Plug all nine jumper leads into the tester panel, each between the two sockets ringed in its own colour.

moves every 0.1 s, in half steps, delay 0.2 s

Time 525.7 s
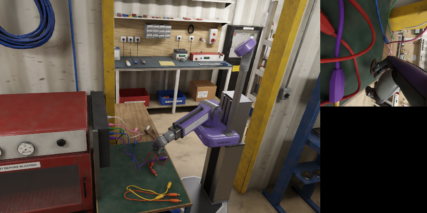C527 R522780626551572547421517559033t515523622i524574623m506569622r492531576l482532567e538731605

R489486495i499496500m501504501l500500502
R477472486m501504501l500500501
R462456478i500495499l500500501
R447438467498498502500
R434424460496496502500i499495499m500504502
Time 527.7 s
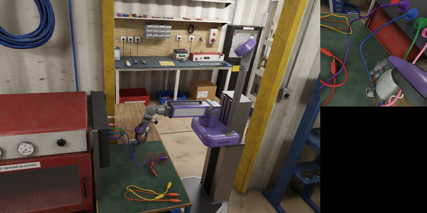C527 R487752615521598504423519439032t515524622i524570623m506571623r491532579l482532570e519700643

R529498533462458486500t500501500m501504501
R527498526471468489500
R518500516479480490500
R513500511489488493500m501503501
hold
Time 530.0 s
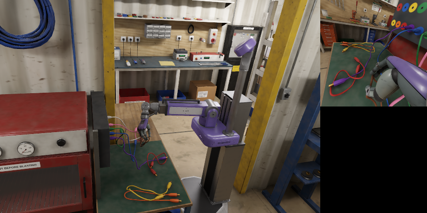C527 R496751620536591481454500411032t515524622i524570623m507572623r491532579l482532570e513707657

B491555500
Rm500499500 B490560500
Ri499499500 B489561500
B490557500
R502498502500500500500 B491550500
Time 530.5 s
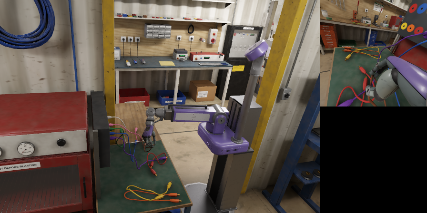C527 R509751593536591481454500411031t515525622i524570623m506571623r491532579l482532570e525707632

Rt500501499 B493541500
Ri499500500m501499500 B495529500
B498515500
Rm501499501
hold
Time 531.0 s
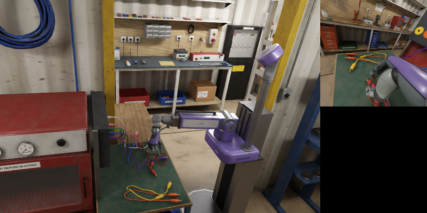C527 R517751576536592482454500411031t515524622i523570623m506572623r491532579l482532570e534707615

Rm501498500
hold
Ri501500500
Rt501501500
hold
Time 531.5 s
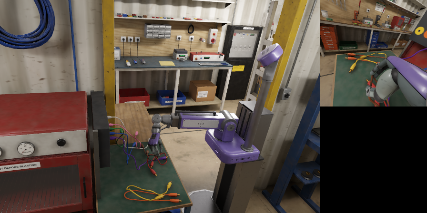C527 R517751576536591481454500411031t515524622i523570623m506571624r491532579l482532570e534707615

Ri499500500
Ri499500500
Rt500501500
Rm500501500
Rt499500500
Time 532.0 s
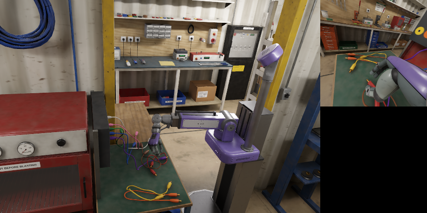C527 R517751576536591481454500411030t516525622i523571623m507570623r491532579l482532570e534707615

Rt499499500
Rm499500500
hold
hold
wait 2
R494500505502506502500
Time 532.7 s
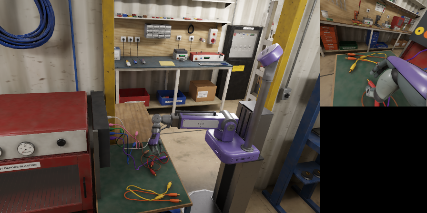C527 R517751576536591481454500411031t515524622i523571623m506571623r491532579l482532570e534707615

R485502509504512504500
R469504517509522509500
R458506524513532513500
R445508531519546514500
R435512536525554514500
R434514541528558515500
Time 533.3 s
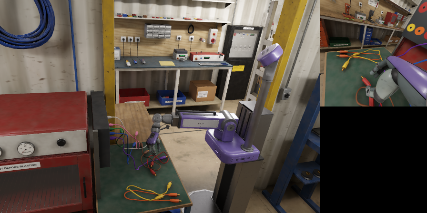C527 R510753580527595482439503421031t515524622i523571623m506571623r491532579l482532570e536706615

R440514540530560515500
R448514541531562513500
R458514540531564511500
R470516543531564511500
R482518544531562513500
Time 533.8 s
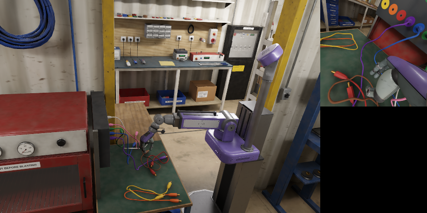C527 R494757590511599497407509464031t515524622i523571623m506571623r491532579l482532570e537705609

R493520549533562513500
R499522552533562513500
R503528556535562513500
R505534556535558511500
R507542552533548507500
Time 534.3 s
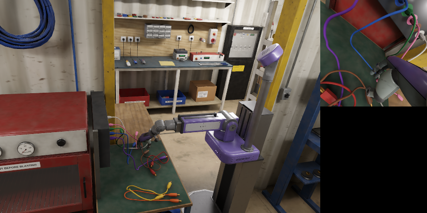C527 R490762603506598519402502519031t515524622i523571623m506571623r491532579l482532570e539712598

R504546546526538503500
R505540532516524500500
R504530518508512499500
R503516508
hold
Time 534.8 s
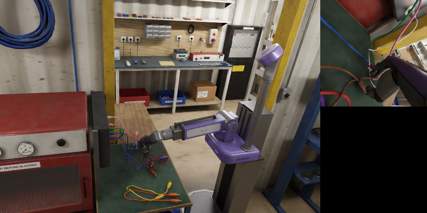C527 R491772614511592537414491549031t515524622i523571623m506571623r491532579l482532570e535724593

R502500502
hold
hold
R504508504505502510500
R507518507510504519500
R509528509512504523500
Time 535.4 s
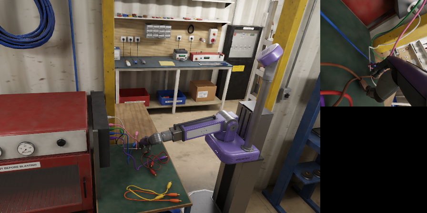C527 R491774615511592538414490550031t515524622i523571623m506571623r491532579l482532570e536726593

R509530509512504521500
R507532505509502515500
R504530504507502509500
R502526504
R500518502
